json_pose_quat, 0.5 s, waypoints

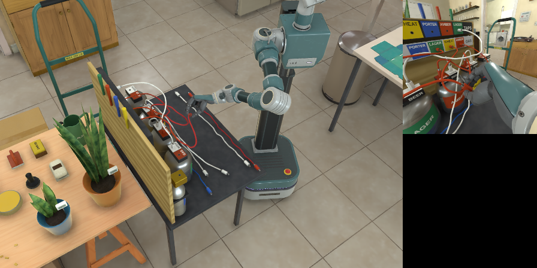R 209 -512 930, 45 -59 -67, -56 -77 30, 11, tips 14 33 123, 24 59 125, 6 60 125, -10 43 56, -22 42 51. Base. Camera 1500 -564 2334, -64 5 -77, 7 100 1
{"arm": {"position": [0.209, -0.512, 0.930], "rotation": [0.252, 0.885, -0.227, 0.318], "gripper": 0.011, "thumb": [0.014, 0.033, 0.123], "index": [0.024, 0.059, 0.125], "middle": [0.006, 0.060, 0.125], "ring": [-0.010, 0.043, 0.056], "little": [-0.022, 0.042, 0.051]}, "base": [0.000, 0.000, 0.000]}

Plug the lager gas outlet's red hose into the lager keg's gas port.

{"arm": {"position": [0.308, -0.489, 0.948], "rotation": [0.272, 0.747, -0.298, 0.529], "gripper": 0.000, "thumb": [0.018, 0.052, 0.117], "index": [0.022, 0.050, 0.121], "middle": [0.006, 0.050, 0.121], "little": [-0.021, 0.041, 0.051]}}
